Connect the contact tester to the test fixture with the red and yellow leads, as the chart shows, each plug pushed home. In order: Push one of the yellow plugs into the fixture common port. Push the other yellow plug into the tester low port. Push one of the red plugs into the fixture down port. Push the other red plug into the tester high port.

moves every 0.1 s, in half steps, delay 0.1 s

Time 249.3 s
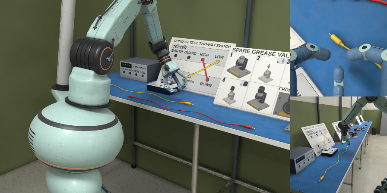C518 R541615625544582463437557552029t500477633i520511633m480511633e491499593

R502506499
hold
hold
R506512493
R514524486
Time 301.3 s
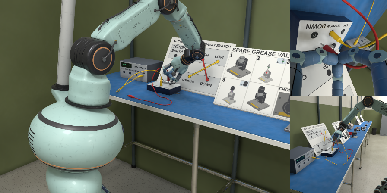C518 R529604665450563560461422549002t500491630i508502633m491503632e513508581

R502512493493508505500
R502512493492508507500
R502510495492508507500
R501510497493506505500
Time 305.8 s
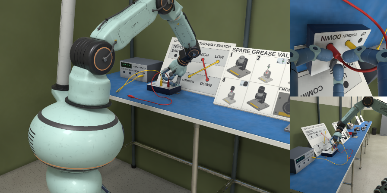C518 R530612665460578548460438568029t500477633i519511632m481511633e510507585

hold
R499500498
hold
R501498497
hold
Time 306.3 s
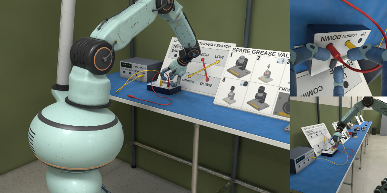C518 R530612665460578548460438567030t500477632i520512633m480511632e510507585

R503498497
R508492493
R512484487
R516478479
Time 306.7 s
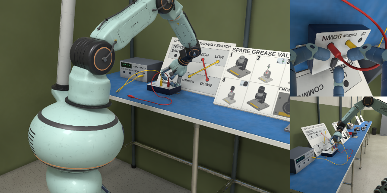C518 R531611664460578548460438567030t500477632i520512633m480511632e511506583

R519468476
R517442478
R513420484
R508428488
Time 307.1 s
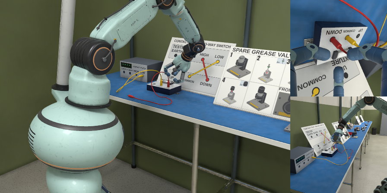C518 R535598659461578548460438567030t500477632i520512633m480511632e509499578

R507450491
R505476496
hold
hold
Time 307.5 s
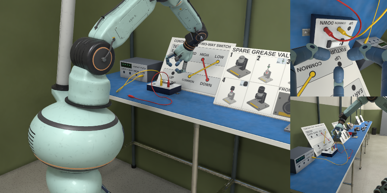C518 R536591657461578548460438568030t500477632i520512633m480511632e508495576

hold
hold
R490486495499508503500
R474476488498518507500
R448486475495528515500
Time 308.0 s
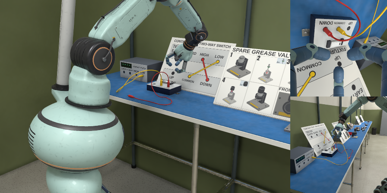C518 R533589656462578550466438570030t500477632i520512633m480511632e506492574

R425504464489534521500
R410518459483536523500
R407528458481534524500
R407534458481532524500
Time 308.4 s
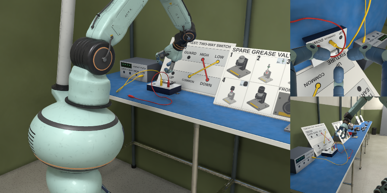C518 R517591649463577552492441581030t500477632i520512633m480511632e498482569

R408540460479530523500
R409546464475528520500
R411554467475526518500
R425558477478520515500
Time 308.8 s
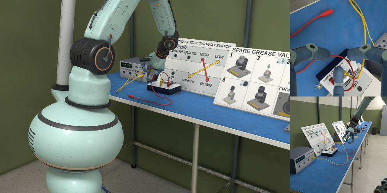C518 R497600641462579549521456587030t500477632i520512633m480511632e493480570

R439562485479516512500
R462552495484510508500
R482538503491506505500
R493520503
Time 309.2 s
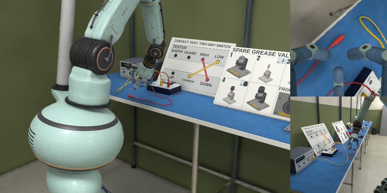C518 R486613638460582542533470589030t500477632i520512633m480511632e493484577

R498506501498500501500
hold
hold
R495512508
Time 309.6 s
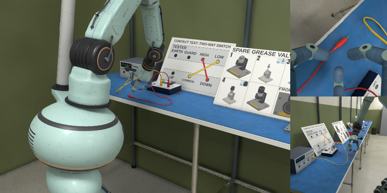C518 R485614638460582541534472590030t500477632i520512633m480511632e493485578

R491526516
R488534519
R486534520
R487528518
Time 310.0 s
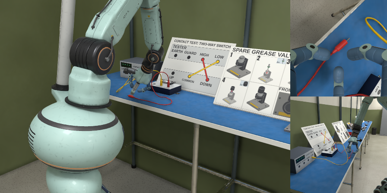C518 R483621642460582541534472590030t500477632i520512633m480511632e494490583

R492522512
R495518508
R497512508
hold
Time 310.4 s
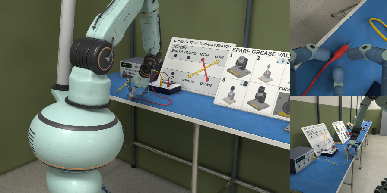C518 R482625644460582541534472590030t500477632i520512633m480511632e494494587

hold
hold
R500502500
R500506500
R500508500
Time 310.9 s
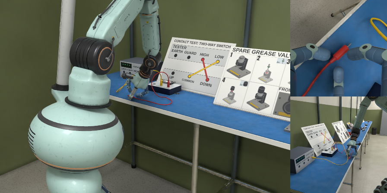C518 R481626645460582541534472590030t500477632i520512633m480511632e494494587

R500508500
R500508500
R500510500
R500510500
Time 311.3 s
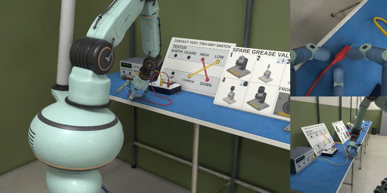C518 R482627645460582541534471590029t500477632i520512633m481512632e495495588

R500500500m499500501
hold
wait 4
R498502501t500505500i496497500m504497500
hold
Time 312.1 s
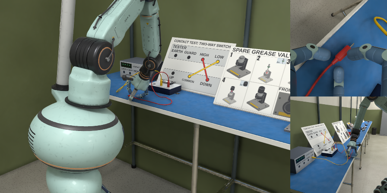C518 R482627645460582541534471590030t500477632i520512633m481512632e495495588

R500504500i496497500m504497500
R500506500t500503500i495498500m504497500
Rt500503500i495498500m504497500
R498506501t500503500i495498500
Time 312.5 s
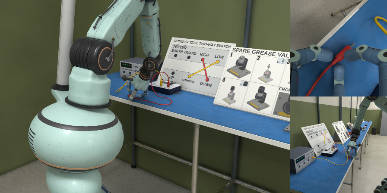C518 R481628645460582541534471590018t500482632i515508633m486509632e495496588

Rt500504500i495497500m503497500
Rt500504500i500499499m503497500
R501504502t500504500m504497500
Rt500504500m500499500
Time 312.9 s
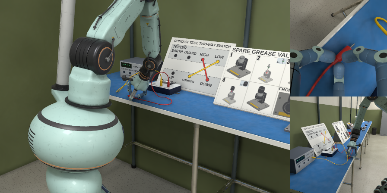C518 R481628645460582541534472590010t500487632i513507632m490506632e495496588

Rt500504500m499500500
Rt500500499i499500499m501499499
Rt500501498i496498498m504496497
Rt500501498i495498498m505496497
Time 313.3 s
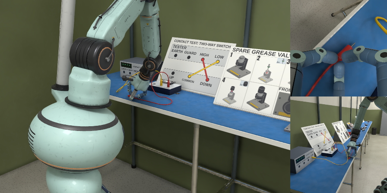C518 R482628645460582541534471590008t500489632i512507631m491506632e495496588

Rt500502499
R497498499i497499499
R497492499
R500484500t500503498i497499499
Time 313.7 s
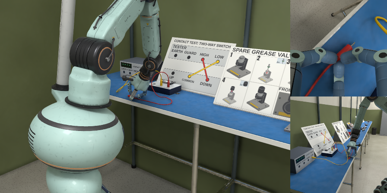C518 R481627645460582541534472590006t500489632i510506631m492505632e494495588

R499474498t500504498i497498499m505496497
R495454491493506503500
R487436482482514509500
R478432470474518510500t500505498i497498499m506496496
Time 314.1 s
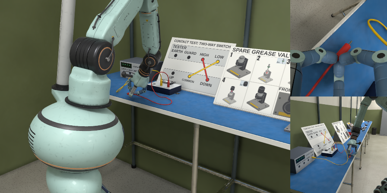C518 R480620643460583539538476589003t500489632i507504630m492506632e491487582

R472442466467518510500t500505497i497499498m507495495
R469452473463520505500t500506497i496498498m508494494
R468466484461520500500t500506496
R468474501463520493500
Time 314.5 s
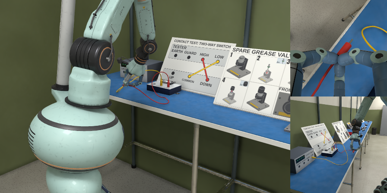C518 R474608637460588525552499586001t500490632i506503630m493506633e483479576

R472482517467520487500t500506496m508493493
R476488533471520481500i496498497
R478494549476524475500t500504497i498499499m506494495
R481502567482528470500
